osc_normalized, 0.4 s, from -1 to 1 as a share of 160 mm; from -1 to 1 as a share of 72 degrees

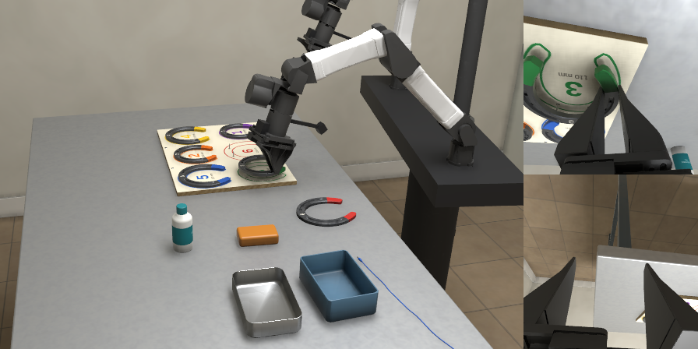R 352 -231 103, 38 7 -92, -19 98 0, 75. L 559 364 38, 32 13 -94, -44 90 -2, 17. Camera 748 1897 778, -9 -89 -44, -100 9 2

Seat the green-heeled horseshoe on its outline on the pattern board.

[0.000, 0.000, 0.000, 0.000, 0.000, 0.000, -1.00, -0.003, 0.000, -0.054, 0.000, 0.000, 0.000, 0.82]
